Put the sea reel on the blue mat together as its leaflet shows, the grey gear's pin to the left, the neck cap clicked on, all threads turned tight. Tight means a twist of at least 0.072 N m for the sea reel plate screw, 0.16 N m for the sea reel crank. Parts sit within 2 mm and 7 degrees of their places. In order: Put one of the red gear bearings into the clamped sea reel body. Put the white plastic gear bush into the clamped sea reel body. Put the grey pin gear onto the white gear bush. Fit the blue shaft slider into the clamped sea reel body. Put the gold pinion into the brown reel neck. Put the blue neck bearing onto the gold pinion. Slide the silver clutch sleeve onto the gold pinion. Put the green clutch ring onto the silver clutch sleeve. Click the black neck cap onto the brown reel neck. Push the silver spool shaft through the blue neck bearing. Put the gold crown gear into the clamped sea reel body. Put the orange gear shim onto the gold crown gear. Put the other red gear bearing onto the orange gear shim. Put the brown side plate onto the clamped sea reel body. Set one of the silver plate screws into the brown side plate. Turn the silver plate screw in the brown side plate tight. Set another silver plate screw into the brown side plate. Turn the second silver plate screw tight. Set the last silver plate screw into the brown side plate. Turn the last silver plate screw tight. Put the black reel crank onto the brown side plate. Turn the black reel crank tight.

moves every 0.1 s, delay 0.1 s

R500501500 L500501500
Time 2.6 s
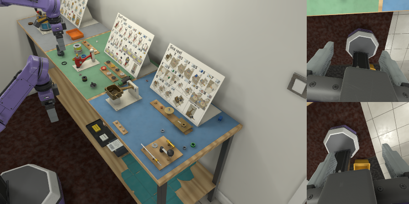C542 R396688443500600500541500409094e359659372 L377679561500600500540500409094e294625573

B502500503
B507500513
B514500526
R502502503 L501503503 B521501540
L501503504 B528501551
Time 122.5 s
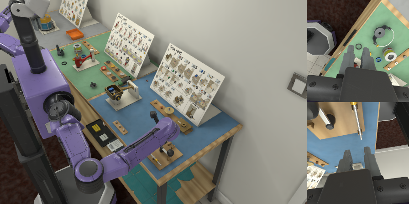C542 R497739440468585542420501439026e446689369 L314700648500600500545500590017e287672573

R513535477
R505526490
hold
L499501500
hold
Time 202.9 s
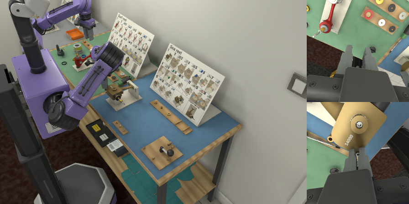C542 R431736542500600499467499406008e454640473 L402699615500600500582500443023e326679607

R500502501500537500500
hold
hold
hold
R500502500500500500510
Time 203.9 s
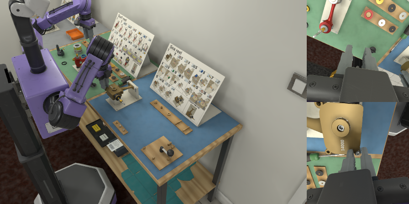C542 R431736542500600500438500422015e448635474 L402700615500600500582500443023e326679607

R501490500e495492494 L502496495
R502476499500499500500e489484489 L505493487
R507457494500497500500e490476477 L512499470500499500500
R513446486500496500500e490472467 L519509454501498500500
R523442478500493500500 L524518442500496500500
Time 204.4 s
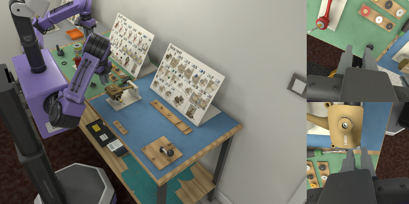C542 R432726541500600500439500421015e445631471 L405698609500600501583500444023e328679608

R531445472500492500500 L527522437500494500500
R537450468499490500500 L527524435499492500500
R541455465499490500500e517493450 L528524435499492500500e540498506
R544459462499489500500e518498450 L527524435499493500500e547499505
R546463460499489500500e518501450 L527524435499493499497e552500502
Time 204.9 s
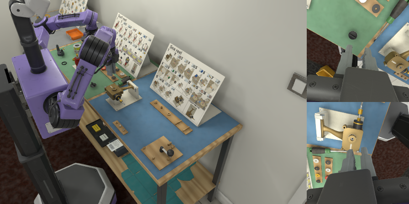C542 R447702529500600500450500413015e447622450 L416708581499600501588501452023e340677611

R548467458499489500500e515504452 L527524435500493499500e556499499
R549469457499490500500e513506455 L527524435500492499500e560499494
R550472456499490500500e512509457 L527524435499493499500e561491489
R551475456499490500500e511511460 L527523434499493499500e560479482
R551477455499490499500e510513463 L527523435499493499500e558466474
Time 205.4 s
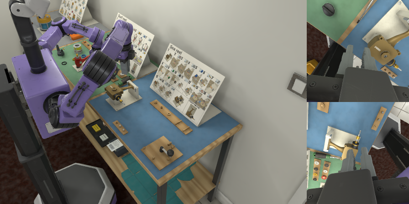C542 R470686508499600500466500406015e456626425 L429719549499600501593501463020e371675608

R552479455499490499500 L527523435499492499500e557458465
R552480454499489499500 L527523435499492499500e554454457
R553482454499489500500 L528524435499492499500e552454447
R553484453499490500500 L528524436499493499500e547455438
R554487453499490500500 L528526437499493499500e542459430
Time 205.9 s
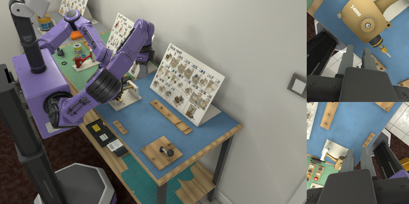C542 R491677490500600500480500402015e459631413 L440728523498600501596502473020e392660593

R554489453499490499500 L527528438499493499500e536465423
R554491453500489499500 L526531439499492498500e530473418
R554494452499490499500 L525537443499493498500e526487420
R555497452499490500500 L523541449499494498500
R555500452499490500500 L517542464
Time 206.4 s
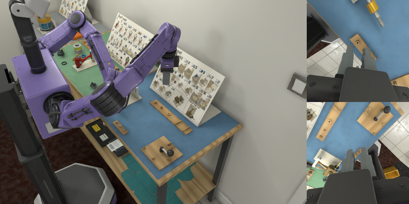C542 R514672469500600501496501400015e463639406 L451742496499600501599502484020e409646558

R555504453499490499500 L510538479
R553510454499492499500e515517504 L505525492
R549517457499494499500
R536525467499496499500
R523529479
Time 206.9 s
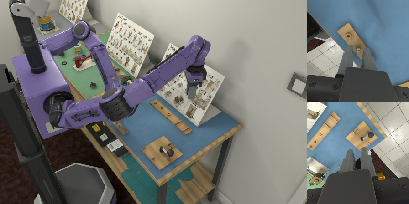C542 R538674449499600501509501400015e469645407 L455754488499600500599501486020e415653545

R510522491
hold
hold
hold
hold
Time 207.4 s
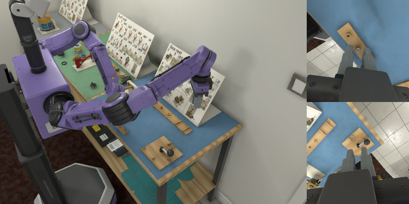C542 R542681446500600500510500401015e471649406 L455754488500600500599500486020e415652545

L501504499
L501507499
L501508499
L500507500
L500506500
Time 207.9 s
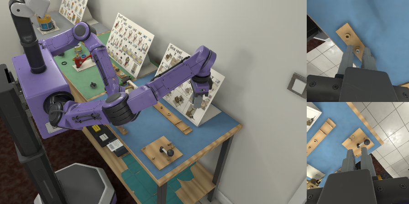C542 R542681446500600500510500401015e471649406 L455756488500600500599500486020e416654544

hold
hold
hold
L500501500500500500479
hold
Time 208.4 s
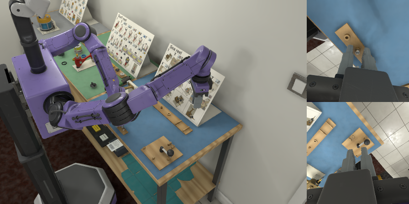C542 R542681446500600500510500401015e471649406 L455757488500600500599500486008e416654544

hold
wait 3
L500490501e497495506
L499478504e493488510
L497462514e486478520
L494455527e479471530
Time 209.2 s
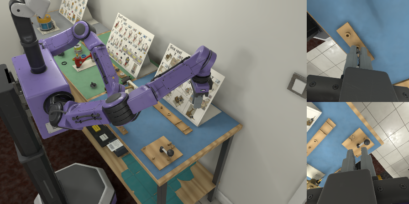C542 R542681445500600500510500401015e471650406 L455752489500600500599500486008e415653545

L492453541e472467537
L490458552e465465537
L488463558e462469539
L487468560e460477542
L486472562e460485545
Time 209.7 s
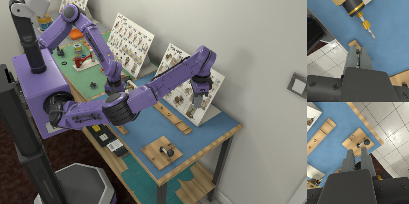C542 R542681446500600500510500401015e471649406 L451731511501600500599499486008e399637565

L486477565e459492544
R500501500 L486482567e458497543
L487488567e459502540
L487498564e463506536
L488508557e470510530
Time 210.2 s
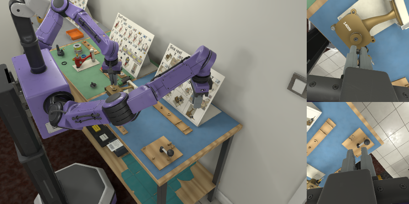C542 R542681446500600500510500401015e471650406 L445723537500600499599500486008e384635581

L491520540e483512521
L495526523e496511512
L498521509e502507505
hold
hold
